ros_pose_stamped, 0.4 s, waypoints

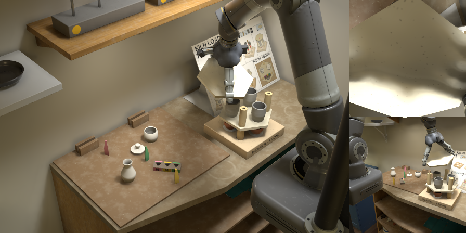R 567 -197 250, 18 -21 -96, 75 -60 27, 152, tips 0 -104 169, 30 100 173, 0 98 173, -30 97 174. Base. Camera -350 921 1163, 58 -55 -60, -69 -73 1
pose: {position: {x: 0.5668, y: -0.1974, z: 0.2502}, orientation: {x: 0.893, y: 0.428, z: 0.037, w: 0.135}}
gripper: {position: 0.1523}
thumb: {thumb_x: 0.0000, thumb_y: -0.1036, thumb_z: 0.1692}
index: {index_x: 0.0303, index_y: 0.0996, index_z: 0.1726}
middle: {middle_x: 0.0000, middle_y: 0.0984, middle_z: 0.1732}
ring: {ring_x: -0.0303, ring_y: 0.0972, ring_z: 0.1737}
base: {forward: 0.0000, left: 0.0000, turn_left: 0.000}

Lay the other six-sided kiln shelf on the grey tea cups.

pose: {position: {x: 0.5135, y: -0.2470, z: 0.2493}, orientation: {x: 0.873, y: 0.480, z: -0.063, w: 0.064}}
thumb: {thumb_x: 0.0000, thumb_y: -0.0719, thumb_z: 0.1817}
index: {index_x: 0.0303, index_y: 0.0858, index_z: 0.1787}
middle: {middle_x: 0.0000, middle_y: 0.0830, middle_z: 0.1799}
ring: {ring_x: -0.0303, ring_y: 0.0829, ring_z: 0.1793}
base: {forward: -0.0002, left: 0.0000, turn_left: 0.000}
